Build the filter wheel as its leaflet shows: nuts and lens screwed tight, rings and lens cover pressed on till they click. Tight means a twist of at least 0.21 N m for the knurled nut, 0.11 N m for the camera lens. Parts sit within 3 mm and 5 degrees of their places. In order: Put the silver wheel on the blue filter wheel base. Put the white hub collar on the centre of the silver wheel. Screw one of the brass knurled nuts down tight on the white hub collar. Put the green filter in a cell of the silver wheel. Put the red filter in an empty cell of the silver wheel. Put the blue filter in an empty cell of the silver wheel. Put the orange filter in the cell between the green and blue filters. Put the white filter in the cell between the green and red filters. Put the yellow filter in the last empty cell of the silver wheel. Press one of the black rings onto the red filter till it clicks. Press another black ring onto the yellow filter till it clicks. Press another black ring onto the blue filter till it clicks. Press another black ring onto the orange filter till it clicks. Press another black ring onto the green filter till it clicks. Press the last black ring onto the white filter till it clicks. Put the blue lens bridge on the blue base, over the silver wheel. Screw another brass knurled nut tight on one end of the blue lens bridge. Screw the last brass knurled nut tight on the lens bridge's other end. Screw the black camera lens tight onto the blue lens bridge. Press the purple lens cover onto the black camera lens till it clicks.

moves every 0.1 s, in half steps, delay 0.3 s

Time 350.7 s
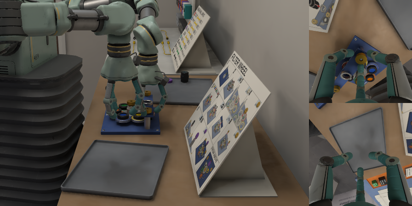C519 R478602530500600500554500416046t500469646i527516647m473515646e419537492 L496622586500600500474500403037t500526647i523487647m478487647e486543653

hold
hold
Lt500495500i496502500m504503500
L499498503499502498500
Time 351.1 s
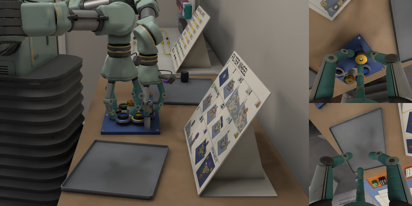C519 R478602530500600500554500416046t500469646i527516647m473515646e419537492 L496622586500600500489500401036t500526647i523487647m478487647e486543653

L499498503499504498500t500495500i496502500m504503500
Lt500499500i496503500m504503500
L499498503500504500500i496503500m500500499
Li496503500
L499500503500504500500t500493497i494503497m508504497
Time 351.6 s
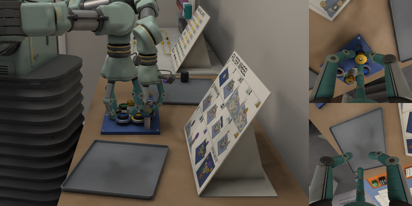C519 R478602530500600500554500416046t500469646i527516647m473515646e419537492 L496622586501600500488500401028t500522647i519489647m481489647e486543653

Lt500483493i484509490m520511490
L496498502500506500500t500477489i477513484m527516484
L496498502500508500500t500480490i479512486m524514485
L497498504500514500500m524515486
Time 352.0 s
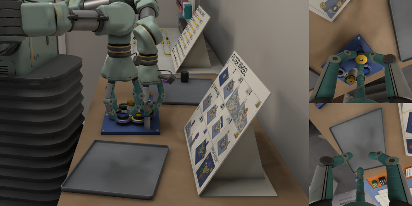C519 R478603530500600500554500416046t500469646i527516647m473515646e419537492 L496622586500600500486500401025t500521647i516491646m481489646e486543653

L497496504500520500500i480512488
L497496504500524500500t500479489i477514485m527516483
L497496504500524500500t500480490i478513486m526515484
L497496504499524498500
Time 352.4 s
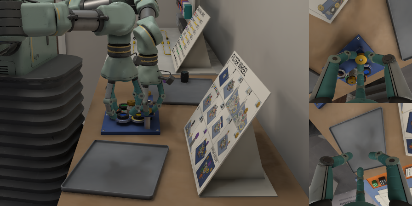C519 R478603530500600500554500416046t500469646i527516647m473515646e419537492 L496622586500600500479500402023t500520646i515491645m482490646e486543653

L497496504499524498500t500479489i477515484m527514483
L497496504500524500500t500476487i475518481m531515480
L497496504500524500500t500474485i473520479m533516477
L497496504500526500500i474520479m534515477
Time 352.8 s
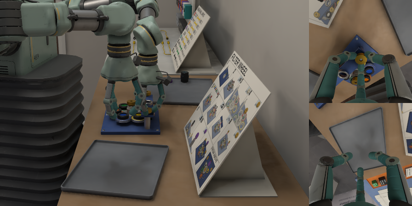C519 R478603530500600500554500416046t500469646i527516647m473515646e419537492 L496622586501600500464500407023t500520646i514489645m481492646e486542653

L497496504500526500500i475521479m534514477
L497496504500526500500
L497496504500524500500i476523479m535512477
L497496504500520500500
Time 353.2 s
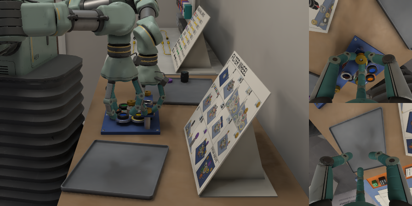C519 R478603530500600500554501416046t500469646i527516647m473515646e419537492 L496622586500600500452500412023t500520646i513488645m480494646e486542653

L497496504500516500500i478525480m536510478
L497496504500512500500t499475486m537509478
L497496504500510500500
L497498504500498500500t499475486i479527480m537507478
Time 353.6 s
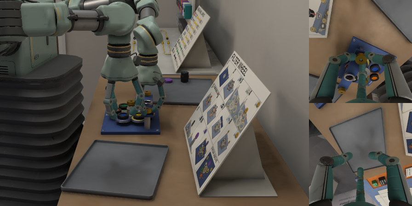C519 R478603530500600500554500416046t500469646i527516647m473515646e419537492 L496622586500600500443500418023t500520646i512487645m480495646e486542653

hold
Lt499475485i480528479m538506477
hold
hold
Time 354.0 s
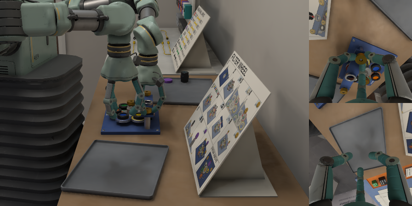C519 R478602530500600500554500416046t500469646i527516647m473515646e419537492 L496622586500600500444500417023t500520646i512488645m480494646e486542653

Lt499480490i481521484m530509483
Lt500493497i494508496m511502496
Lt500501500i501500500m499500500
Lt500502500i502499500m498499500
Lt500503500i503499500m498498500
Lt500503500i504499500m497497500
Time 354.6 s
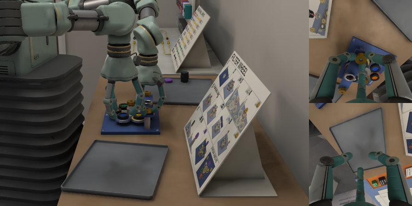C519 R478602530500600500554500416046t500469646i527516647m473515646e419537492 L496622586500600500444500417026t500522646i513486646m479494646e486542653

Lt500505500i508499501m497494501
Lt500503500i507500501m497493501
Lt500502500m497493501
Li503501500m498493501
L499496503m498494501
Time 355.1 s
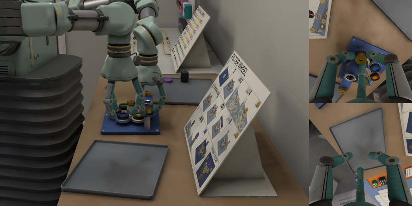C519 R478602530500600500554500416046t500469646i527516647m473515646e419537492 L496622586500600500443500418034t500526646i519485646m477491646e486542653

L499488503m499495501
L500476504
L500464513500496500500m500501500
L503458530500490500500m501503499
